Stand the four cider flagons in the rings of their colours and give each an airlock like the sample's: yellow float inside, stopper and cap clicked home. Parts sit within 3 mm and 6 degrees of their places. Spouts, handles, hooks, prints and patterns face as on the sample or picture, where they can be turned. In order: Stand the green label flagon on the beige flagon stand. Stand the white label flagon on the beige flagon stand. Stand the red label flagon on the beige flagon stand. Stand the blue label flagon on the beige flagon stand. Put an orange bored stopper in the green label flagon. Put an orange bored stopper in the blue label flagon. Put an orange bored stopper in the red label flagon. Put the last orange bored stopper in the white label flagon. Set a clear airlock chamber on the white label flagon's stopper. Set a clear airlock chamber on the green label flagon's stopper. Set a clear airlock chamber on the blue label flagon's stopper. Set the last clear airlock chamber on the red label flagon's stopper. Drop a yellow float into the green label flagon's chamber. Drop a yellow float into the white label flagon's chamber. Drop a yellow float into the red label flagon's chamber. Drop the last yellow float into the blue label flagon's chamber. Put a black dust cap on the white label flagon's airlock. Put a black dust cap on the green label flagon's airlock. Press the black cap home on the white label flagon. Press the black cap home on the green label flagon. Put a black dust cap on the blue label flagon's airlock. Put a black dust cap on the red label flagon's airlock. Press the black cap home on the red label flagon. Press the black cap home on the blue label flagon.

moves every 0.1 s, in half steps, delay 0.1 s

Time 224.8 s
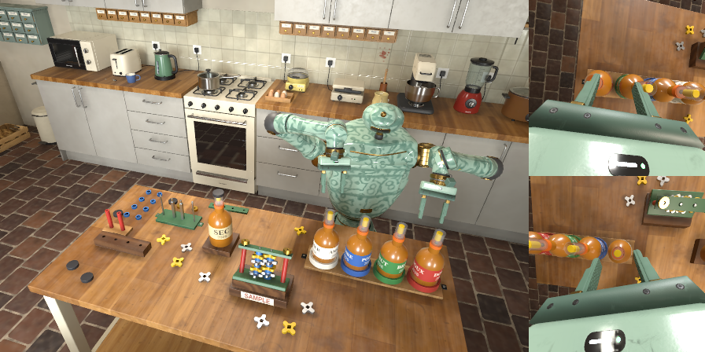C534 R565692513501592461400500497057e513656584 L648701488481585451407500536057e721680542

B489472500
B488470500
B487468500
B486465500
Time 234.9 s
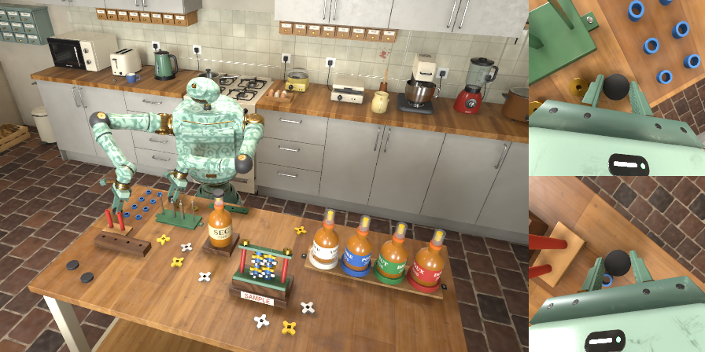C534 R326774582468592478444500583044e305683641 L386774607464590476445500583044e478720608

R526420504500480500500 L502448500
R538430506500470500500 L502462500
R542442506500468500500 L500480500
R546446505500466500500
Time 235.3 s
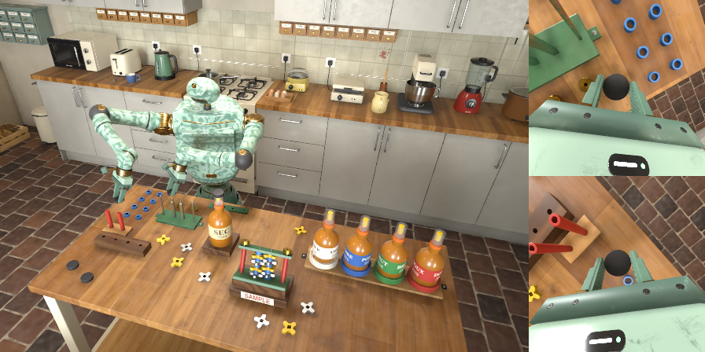C534 R331757582471592473433501574044e304677647 L387763607464590476445500583044e478713607

R545450507502466500500e498490514
R545450507502466502500
R545450507500464500500
R545450507500464500500
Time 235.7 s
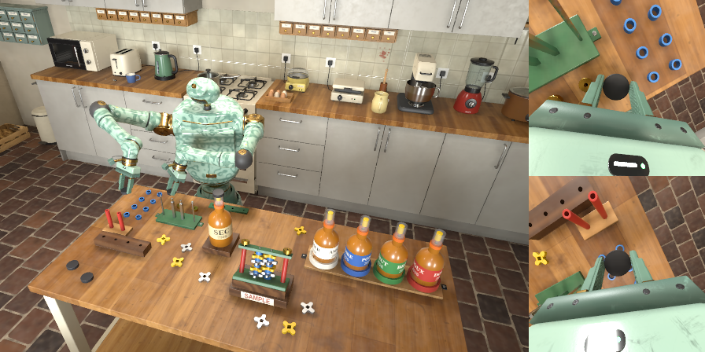C534 R342744584480592466414500551044e304674650 L386762607464590476445500583044e478713607

R545450507500466500500
R545450507500466500500
R545450507500466500500
R544452507500466500500
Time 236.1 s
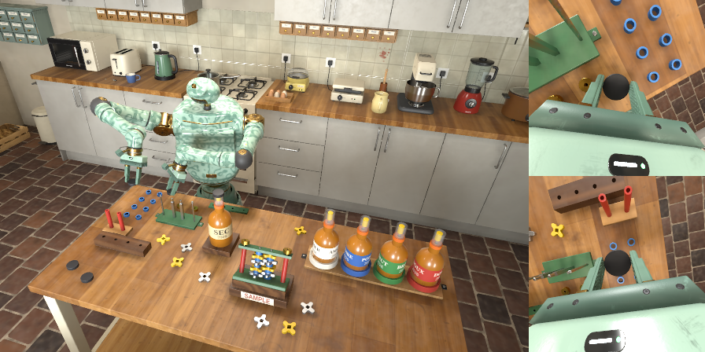C534 R353733585490592462403500526044e304670653 L387762607464590476445500583044e478713607

R544454507500468498500
R540456506500472498500e504492501
R530466504500478500500e502496498
R519478505500484500500
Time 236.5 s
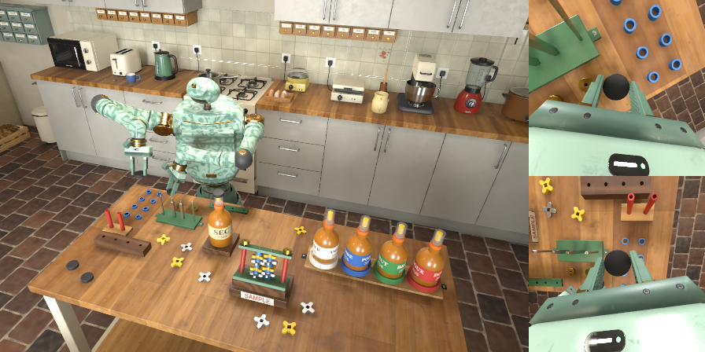C534 R362723586499592460400500503044e306667654 L387762607464590476445500583044e478713607

hold
R504496501
hold
hold
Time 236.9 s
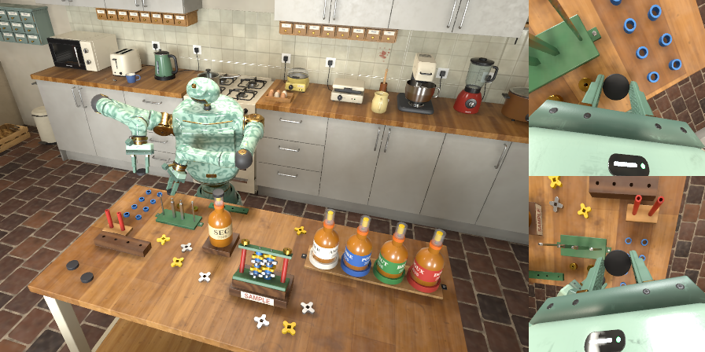C534 R364721587501592461400501498044e306666653 L386762607464590476445500583044e478713607

R500500502
B501503500
B502508500
B504514500
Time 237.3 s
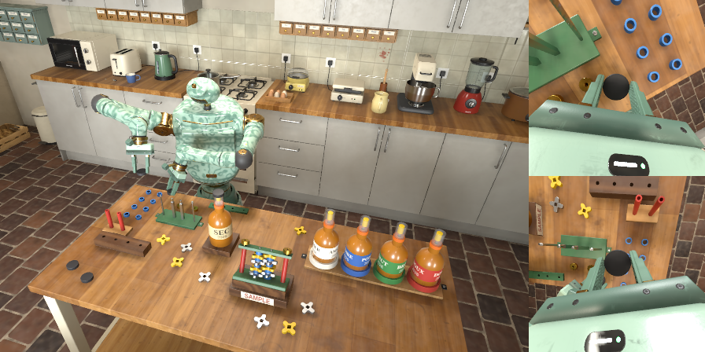C534 R364721587501592460400501498044e307666653 L387762607464590476445500583044e478713607

B506520500
B508525500
B509530500
B510535500
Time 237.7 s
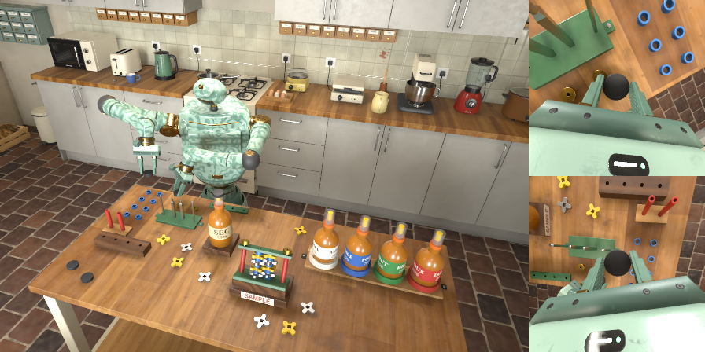C534 R372721584501592460400501498044e315666651 L395762605464590476445500583044e487713604

B512540500
R502498500 B513545500
B514549500
B516553500
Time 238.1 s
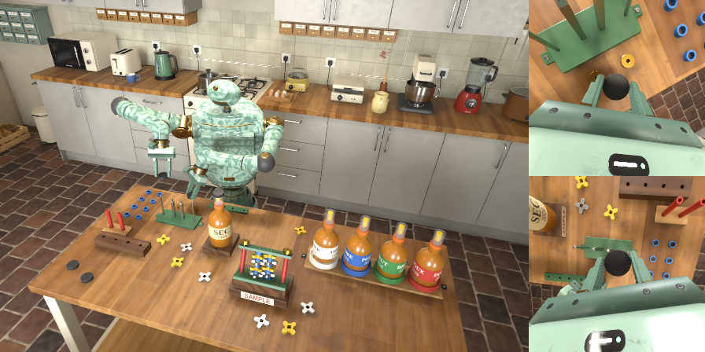C534 R392721579501592461400501498044e332666646 L415762599464590476445500583044e504713600

B517555500
B518559500
B518562500
B519564500
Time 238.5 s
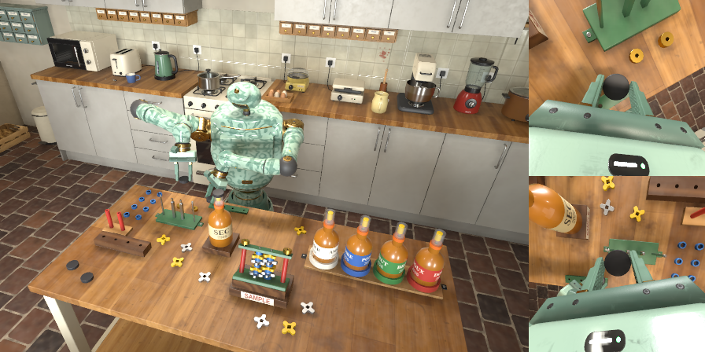C534 R418721572501592461400501498044e357666639 L441762592464590476445500583044e529713593

B520567500
B520568500
B520569500
B521570500
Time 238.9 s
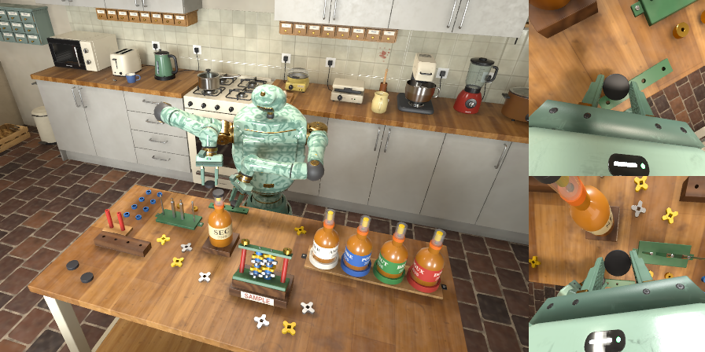C534 R448721564501592461400501498044e387666631 L471762584464590476445500583044e558713585

B521569500
B520568500
B520568500
B520566500
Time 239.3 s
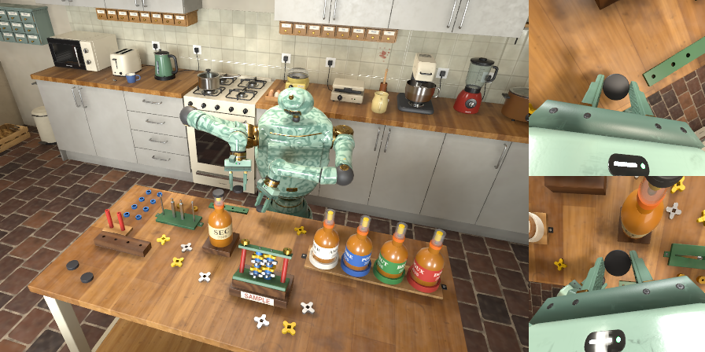C534 R479721555501592461400501498044e418666623 L502762575464590476445500583044e590713576

B520565500
B518562500
B517560500
B517556500
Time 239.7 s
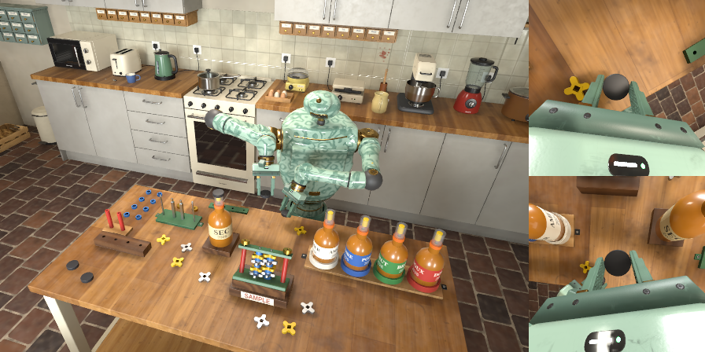C534 R508721547501592461400501498044e447666615 L531762568464590476445500583044e619713568

B516553500
B514548500
B513545500
B512541500
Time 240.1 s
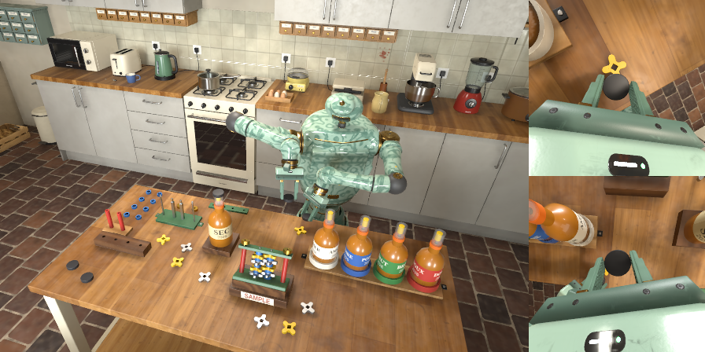C534 R531721541501592461400501498044e471666608 L554762561464590476445500583044e642713562

B511535500
B509530500
B507525500
B506519500
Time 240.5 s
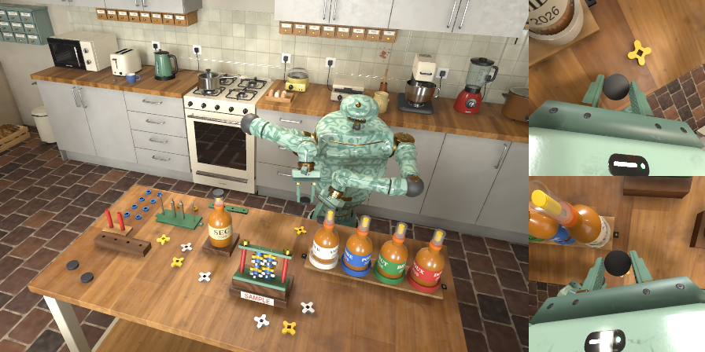C534 R546721537501592461400501498044e487666604 L569762557464590476445500583044e659713557

B504513500
B502509500
hold
hold
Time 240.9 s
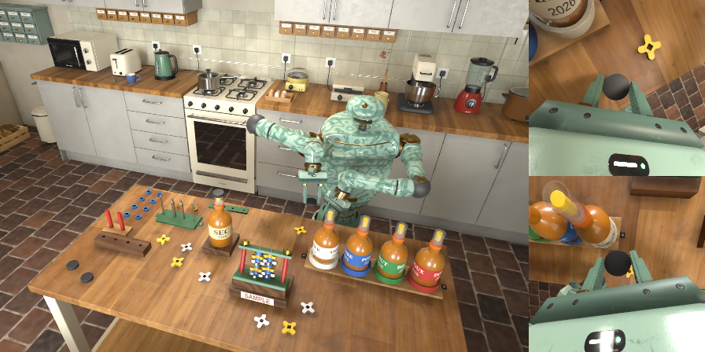C534 R551721535501592461400501498044e494666602 L574762556464590476445500583044e665713556

hold
hold
hold
hold
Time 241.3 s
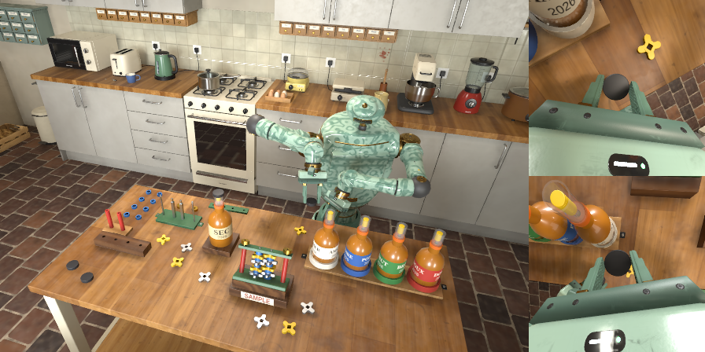C534 R551721535501592461400501498044e494666602 L574762556464590476445500583044e665713556

hold
L505482497
L509462493500498500500
L514438488500496500500
R500496502 L517420482500496500500
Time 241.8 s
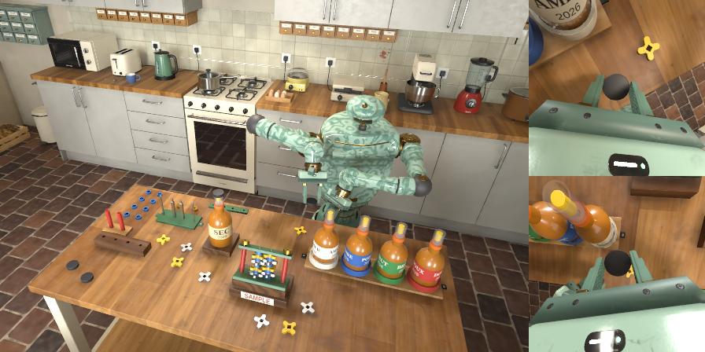C534 R551721535501592461400501498044e494666602 L575758555464590476444500583044e666710555

R502480500500498500500 L519408481500496500500
R505460497500494500500 L521404479500494500500
R515442482500486500500 L526402476500492500500
R528436464500476502500 L530408472500492498500
